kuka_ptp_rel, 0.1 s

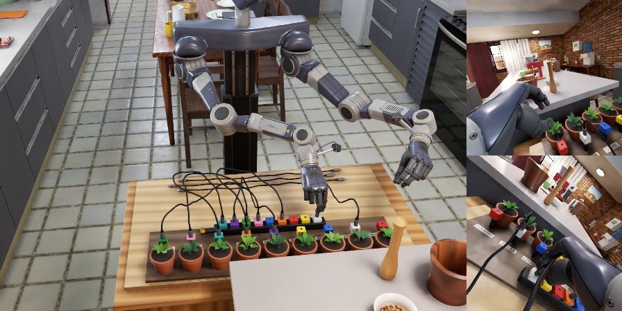R joints -27 74 -62 31 14 -60 64, 666 180 108, 24 3 -97, 97 3 24, 0, tips 17 41 124, 24 50 125, 6 55 126, -10 43 57, -21 41 52. L joints 37 75 -16 25 82 -65 -39, 730 399 249, 37 -57 -73, -88 3 -47, 26, tips 15 -26 124, 24 -67 125, 6 -67 125, -10 -40 66, -21 -39 59. Torso joints 625. Base. Camera 1816 -194 1125, -82 7 -56, 9 100 -2

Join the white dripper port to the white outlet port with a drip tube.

R: PTP_REL {A1 -0.02, A2 0.01, A3 0.02, A4 -0.07, A5 0.01, A6 0.04, A7 -0.03}
R: GRIP(0.5)
R: SET_thumb({thumb_x 1.0, thumb_y 1.8, thumb_z -0.9})
L: PTP_REL {A1 -0.02, A2 0.03, A3 0.00, A4 -0.08, A5 0.01, A6 0.01, A7 -0.03}
L: GRIP(25.4)
